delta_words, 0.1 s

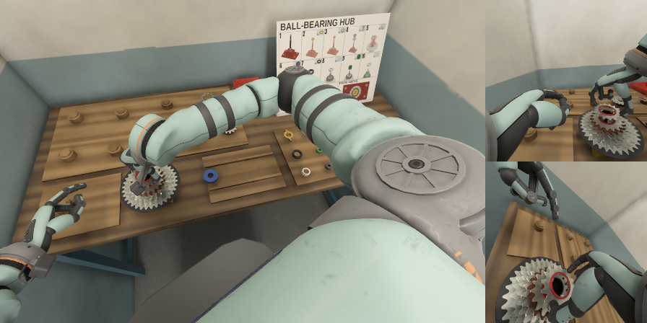R -222 471 253, 0 100 -3, -88 2 47, 37, tips 12 6 99, 12 73 99, 5 37 53. L -294 439 151, 46 71 54, 61 19 -77, 0, tips 28 -65 80, 24 -92 101, 4 -34 54. Base. Camera 577, 4 84 54, 100 -5 0

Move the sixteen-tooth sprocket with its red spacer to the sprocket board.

R up 8 tipaway 0 close 15t500507500i501492499m500500500 L right 0t500500500m500500500 B500500500
